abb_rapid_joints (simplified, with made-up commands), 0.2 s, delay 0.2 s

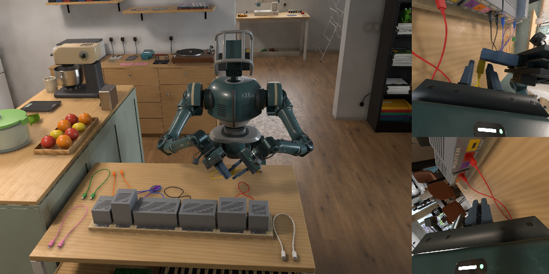R joints 54 23 -42 94 64 -75 81, 560 -20 130, 35 61 -71, -38 -59 -71, 7. L joints 54 24 -43 89 83 -70 29, 537 2 127, 15 -78 -61, -34 -62 71, 28. Torso joints 303. Base. Camera 1988 46 1020, -89 -10 -44, -9 100 -4
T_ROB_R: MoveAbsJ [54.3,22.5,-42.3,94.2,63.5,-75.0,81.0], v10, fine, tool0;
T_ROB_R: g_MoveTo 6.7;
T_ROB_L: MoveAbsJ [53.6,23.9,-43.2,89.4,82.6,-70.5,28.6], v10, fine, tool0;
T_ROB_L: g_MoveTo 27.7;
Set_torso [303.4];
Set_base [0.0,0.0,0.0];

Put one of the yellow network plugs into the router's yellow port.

T_ROB_R: g_MoveTo 0.0;
T_ROB_L: g_MoveTo 0.0;
Set_base [0.0,0.1,0.0];
